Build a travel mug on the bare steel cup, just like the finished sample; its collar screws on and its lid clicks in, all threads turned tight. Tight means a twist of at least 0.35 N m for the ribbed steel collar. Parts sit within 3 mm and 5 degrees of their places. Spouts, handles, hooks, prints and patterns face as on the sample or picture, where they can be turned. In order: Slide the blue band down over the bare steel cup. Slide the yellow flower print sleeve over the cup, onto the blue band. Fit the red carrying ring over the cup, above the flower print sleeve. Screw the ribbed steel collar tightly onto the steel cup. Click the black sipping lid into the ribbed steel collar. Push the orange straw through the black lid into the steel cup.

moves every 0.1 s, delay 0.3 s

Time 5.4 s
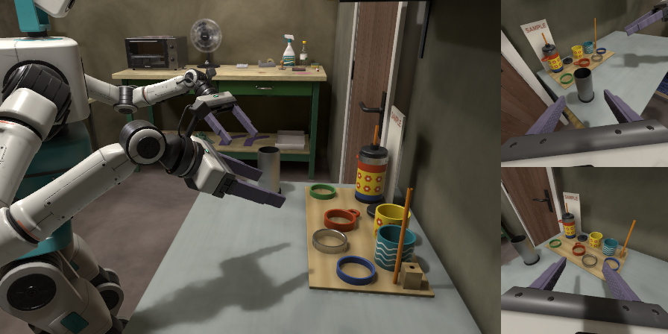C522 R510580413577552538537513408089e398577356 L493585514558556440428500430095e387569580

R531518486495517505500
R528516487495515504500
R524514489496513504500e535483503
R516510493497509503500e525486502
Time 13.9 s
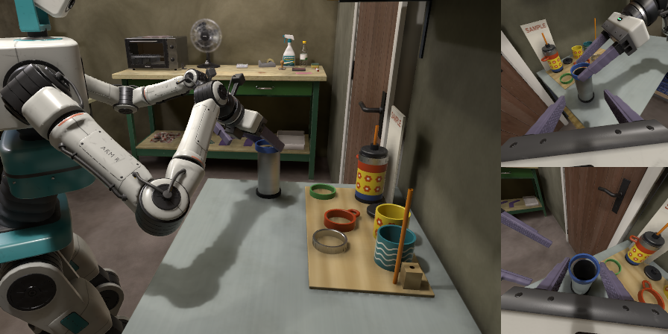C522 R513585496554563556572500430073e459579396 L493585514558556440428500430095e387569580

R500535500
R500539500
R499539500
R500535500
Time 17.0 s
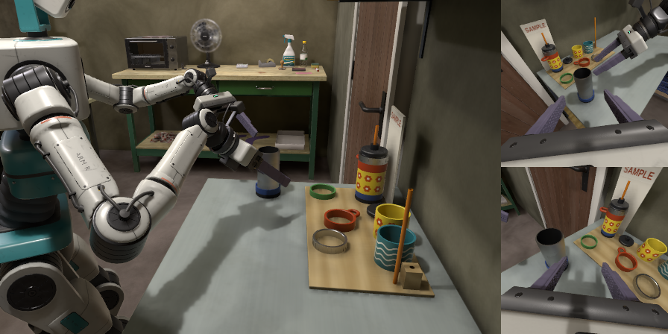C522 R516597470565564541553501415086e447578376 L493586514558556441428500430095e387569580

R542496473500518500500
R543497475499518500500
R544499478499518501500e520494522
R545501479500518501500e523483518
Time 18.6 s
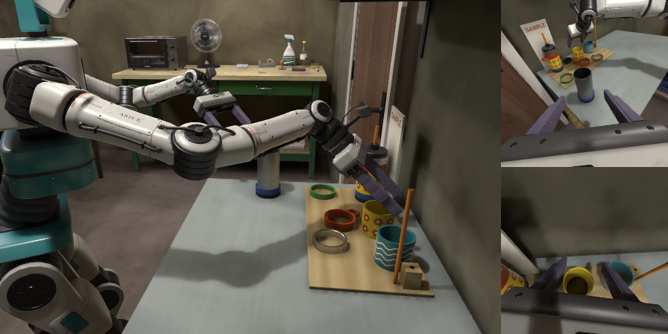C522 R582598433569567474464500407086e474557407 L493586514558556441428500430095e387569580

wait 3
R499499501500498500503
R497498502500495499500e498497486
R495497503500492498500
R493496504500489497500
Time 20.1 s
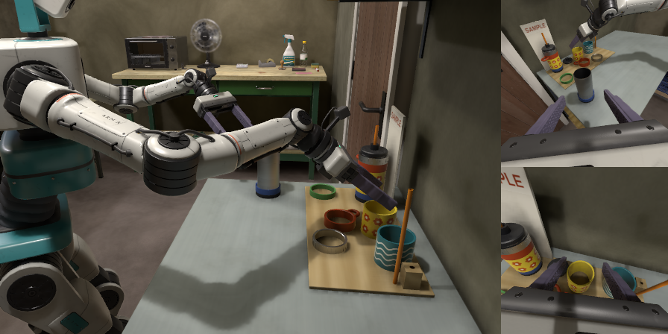C522 R575595437579561501501500400089e467554385 L493585514558556441428500431095e387569580

R503506500
R501503500
hold
hold
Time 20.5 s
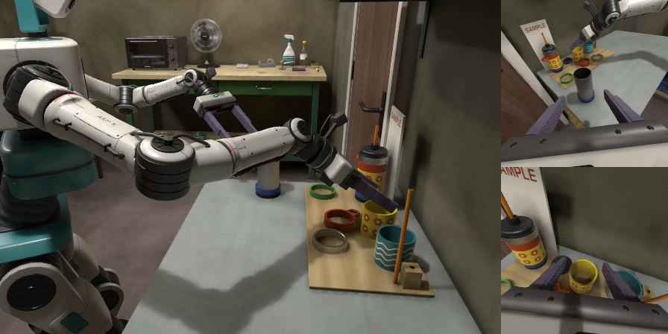C522 R576598438580559509511500401089e466554383 L493585514558556441428500430095e387569580

hold
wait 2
R501506500
R501513500
R500517500
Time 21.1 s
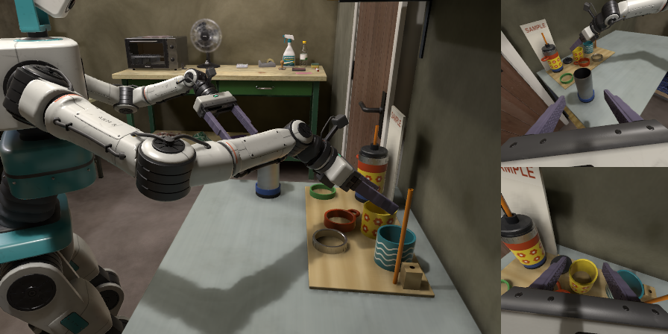C522 R576599438580559509511500401089e466555383 L493585514558556441428500430095e387569580

R500517500
R500516500
R500513499
R499507500
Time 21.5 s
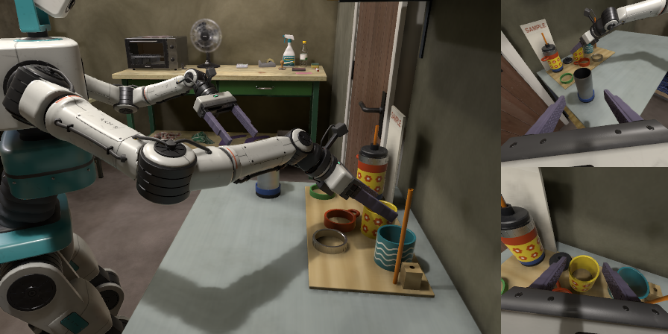C522 R576604438580559509511500401089e466556384 L493585514558556441428500430095e387569580

hold
hold
hold
R501500500500500500482
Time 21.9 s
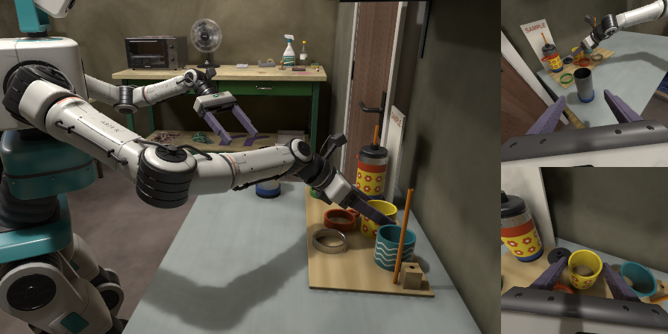C522 R576609438580559509511500401089e465558384 L493585514558556441428500430095e387569580

hold
R500500500
hold
hold
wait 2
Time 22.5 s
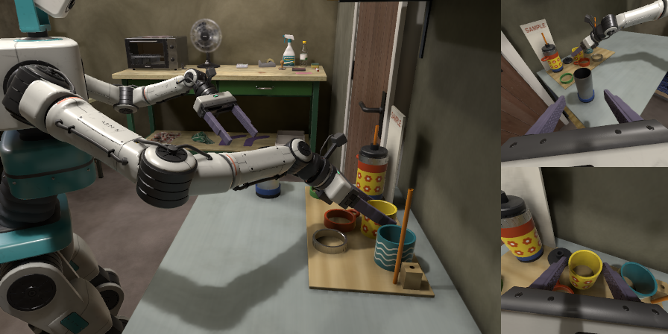C522 R576609438580559509511500401089e465559385 L493585514558556441428500430095e387569580

hold
R500494500
R499487501
R492479508500497500500
R483475515500495500500
R474474524500492500500
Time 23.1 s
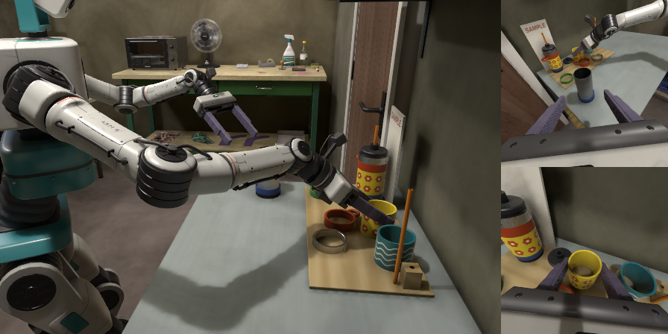C522 R576608438580559508511500401073e465558384 L493586514558556441428500430095e387569580

R468475531500490500500
R465476534500489500500e497488490
R464476534500488500500
R464476534500488500500
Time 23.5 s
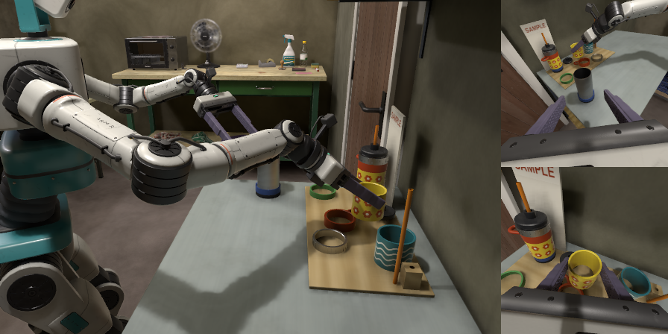C522 R569598445580559515518500402073e464555380 L493585514558556441428500430095e387569580

R464477534500489501500
R465476534500489501500
R464476534500488500500
R463477534500488500500
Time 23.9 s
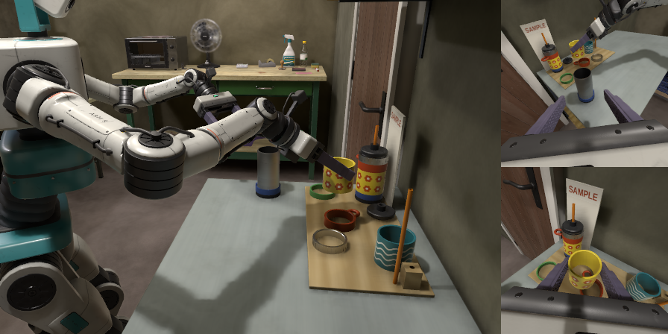C522 R553587460576559528535500406073e463550377 L493585514558556441428500430095e387569580

R463479535500489500500
R462485536500488500500e507496510
R461492536501488500500e506498509
R463497534501489501500
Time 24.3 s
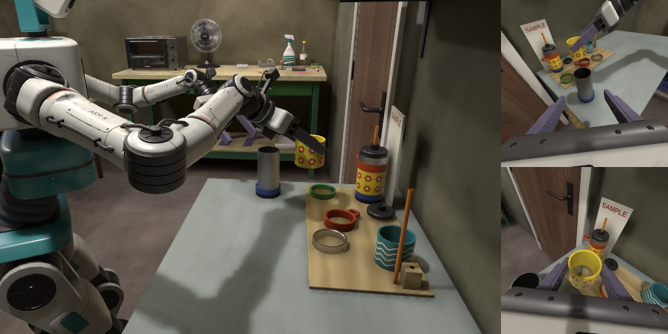C522 R539578473571559539548500412073e464549378 L493585514558556441428500430095e387569580

R468501530500491501500
R479503520500495500500
R488505511500497500500
R495504505
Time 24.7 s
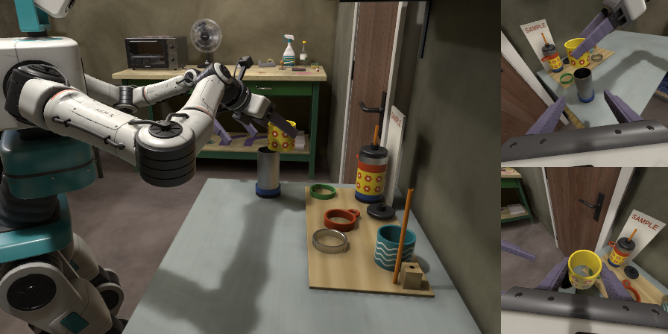C522 R520572490562559552564500423073e467548383 L493585514558556441428500430095e387569580

R498502502
hold
hold
hold
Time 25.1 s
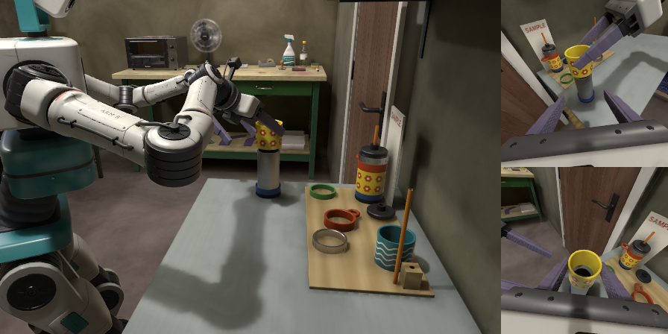C522 R514573496559559555568500427073e469550386 L493585514558556441428500430095e387569580

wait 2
R500503500
R500507499
R501510499
R500512500
R500520500
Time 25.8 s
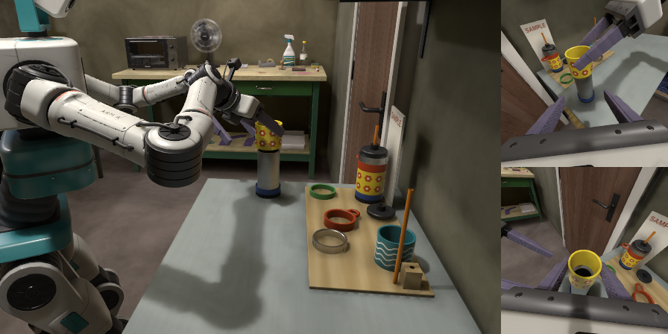C522 R514574497559559555569500427073e469551386 L493585514558556441428500430095e387569580

R500527500
R500535500
R500540500e494513498
R499538500e495512499
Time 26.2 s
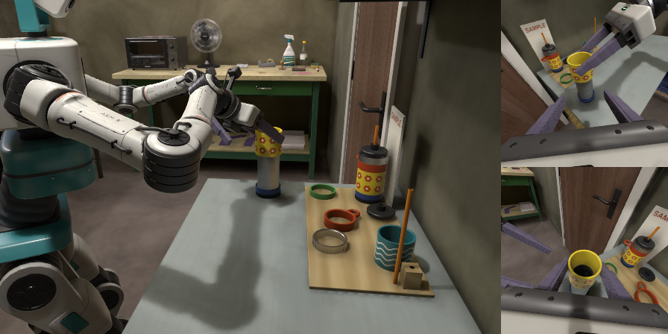C522 R514580497559559555569500427073e468553386 L493585514558556441428500430095e387569580

R499532500e495512500
R499523500e496510501
R500513500e498505500
R500506500
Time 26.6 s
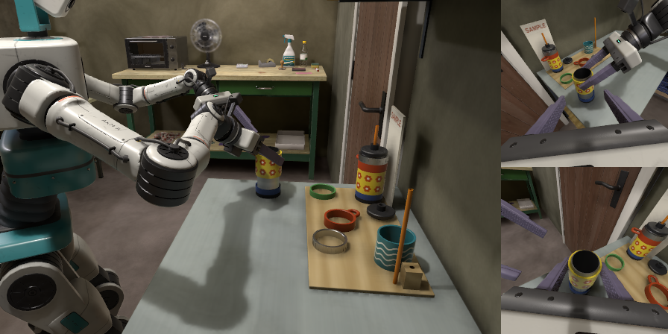C522 R514595496559559555569500427073e465559385 L493585514558556441428500430095e387569580

hold
hold
hold
R500500500500500500513
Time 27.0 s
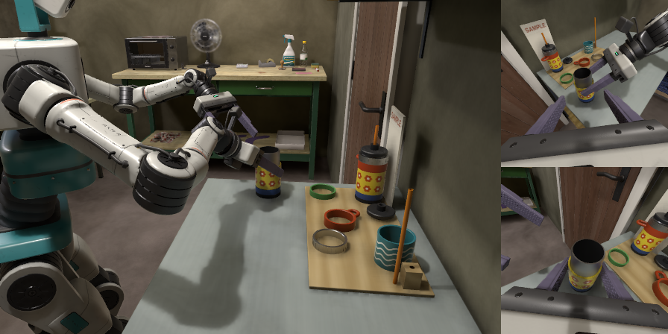C522 R514604497559559555569500427073e464562385 L493586514558556441428500430095e387569580

hold
hold
hold
hold
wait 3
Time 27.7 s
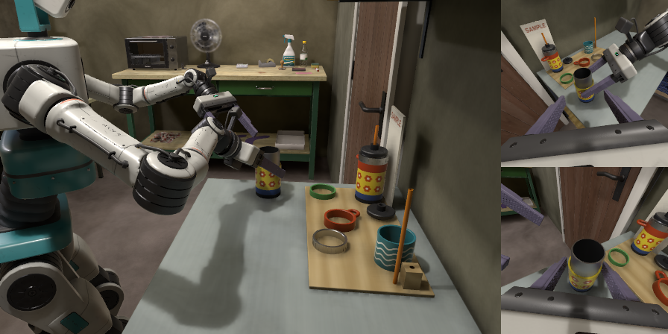C522 R514604497559559555569500427086e464562385 L493585514558556441428500430095e387569580

R496496497
R492492492
R487486486
R482481482500501500500
R484480476500503501500
R491483470499505502500
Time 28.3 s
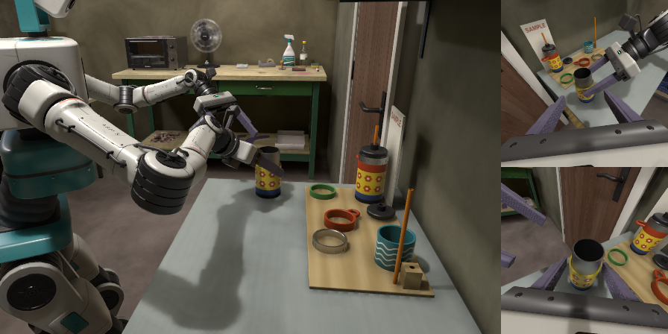C522 R512602495559559555569500427086e463561383 L493585514558556441428500430095e387569580

R506489464498509503500
R520496460497513504500
R529502460497516505500e497487493
R534506462496517506500
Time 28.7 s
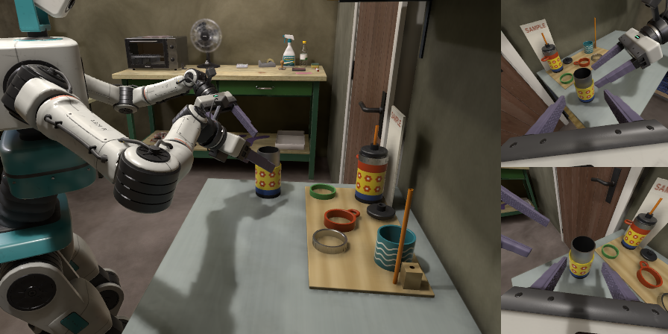C522 R506594484561560552565500424086e460555374 L493585514558556441428500431095e387569580

R539508466497517506500
R541510471498517506500
R543513475498517506500
R545515478498517506500
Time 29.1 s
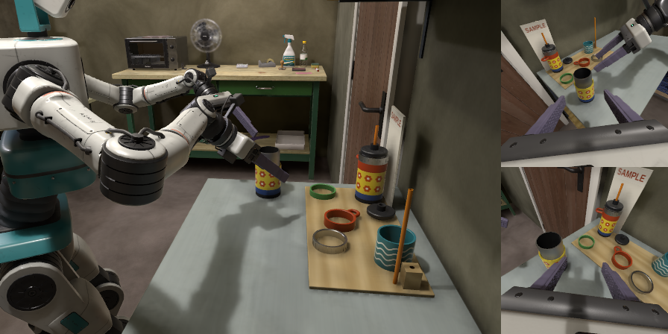C522 R517594467566567535546501411086e458549370 L493585514558556441428500430095e387569580

R546515479498517506500
R545515481498516505500
R538516484498513504500
R530517489499509503500
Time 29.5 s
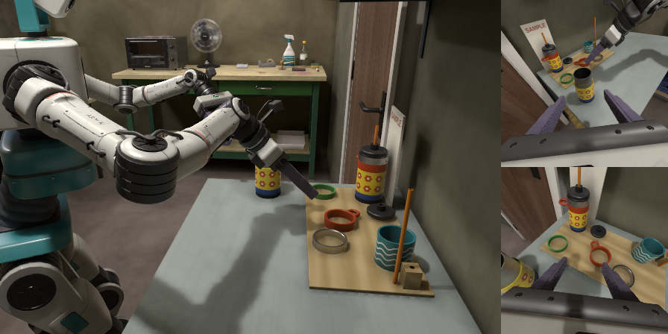C522 R536599455565574516522502402086e462552376 L493585514558556441428500430095e387569580

R519515494499505501500
R509511498
R503506500
R502503500
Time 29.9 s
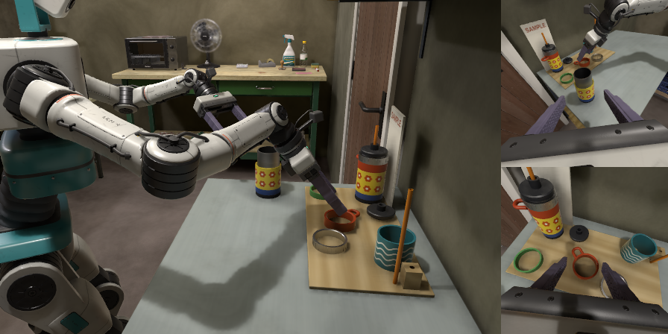C522 R552605448562579503503500400086e467555387 L493586514558556441428500430095e387569580

R501501500
hold
hold
hold
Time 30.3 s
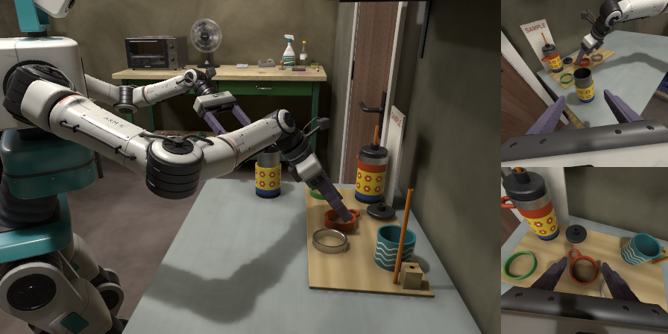C522 R556610447561579500501500400086e468557388 L493585514558556441428500430095e387569580

hold
R500504500
R500509500
R500513500
R500513501
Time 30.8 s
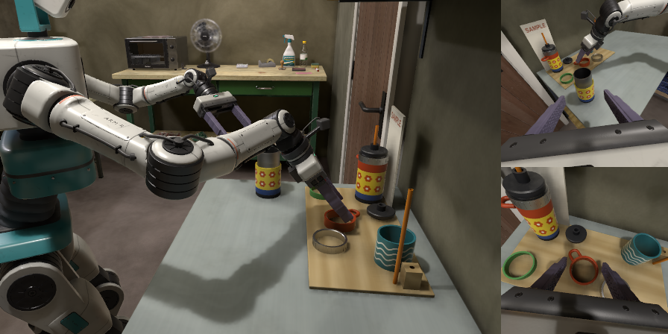C522 R556610448562579500501500400086e468557388 L493585514558556441428500430095e387569580

R500512501
R500510500
hold
R500501500
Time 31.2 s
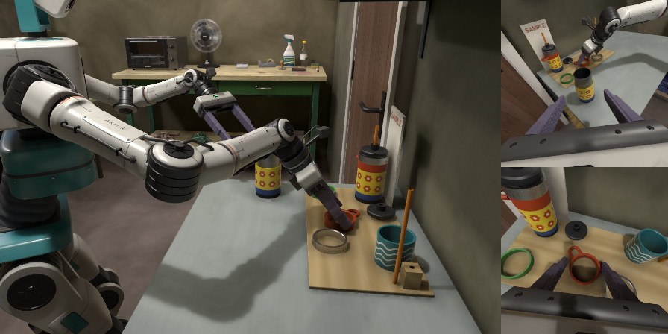C522 R556615448561579500501500400086e467558389 L493585514558556441428500430095e387569580

hold
hold
R500500500500500500487
hold
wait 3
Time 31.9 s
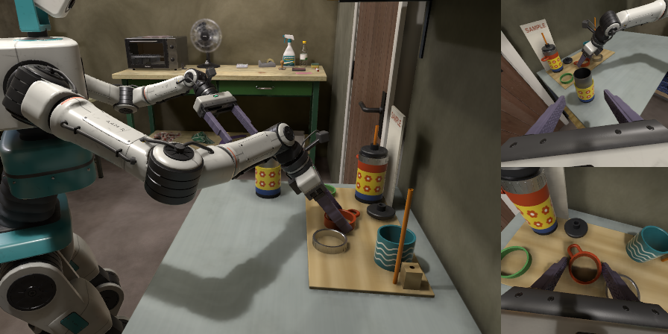C522 R556617447562579500501500400086e467559389 L493585514558556441428500430095e387569580

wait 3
R500494500
R499488501
R496481505500497500500e501490495
R491476510500493500500
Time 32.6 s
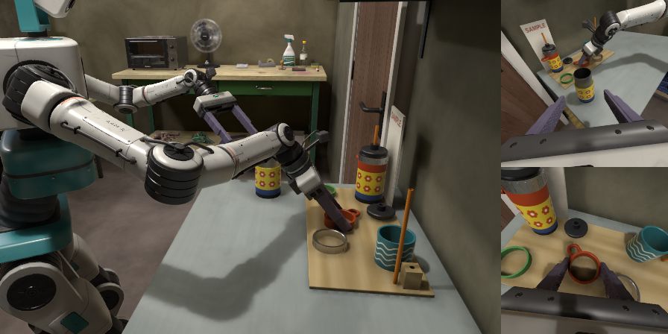C522 R556617447562579500501500400075e467559389 L493585514558556441428500430095e387569580

R486474517500488500500
R482476523500484500500
R480476524500483500500
R479477525500482500500
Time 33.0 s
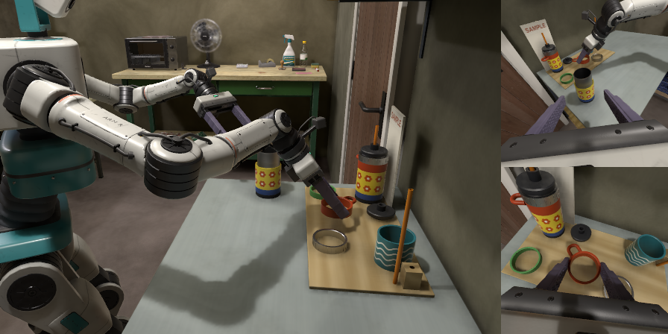C522 R554609450562579503506500400075e468556387 L493585514558556441428500430095e387569580

R480477524500482500500
R480476524501483501500
R479477524501483501500
R479477524500483500500
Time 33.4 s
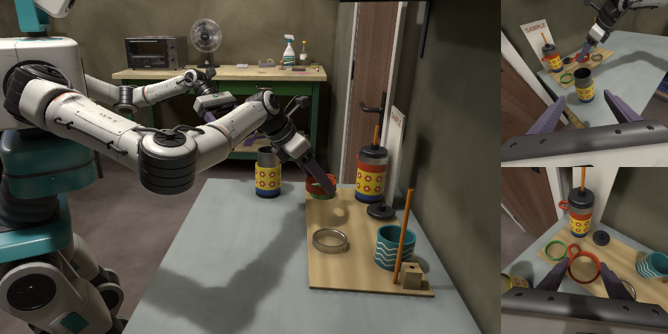C522 R544598462558579521534499406075e467552384 L493585514558556441428500430095e387569580

R479478525500483500500
R478480526500482500500
R477484526500482500500
R475488527500483500500
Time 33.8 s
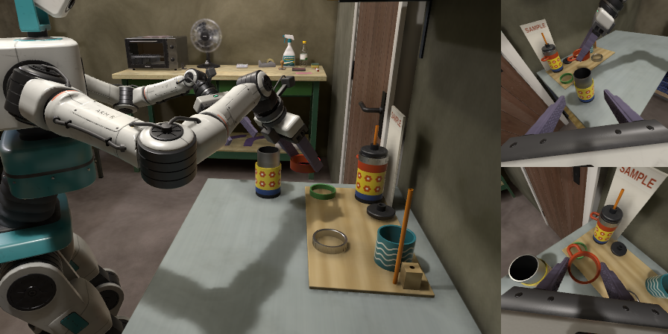C522 R535587472551579535558500418075e467549383 L493585514558556441428500430095e387569580

R474493528500483500500
R475498528500483501500e505498509
R477500526501484501500
R479501523501487500500
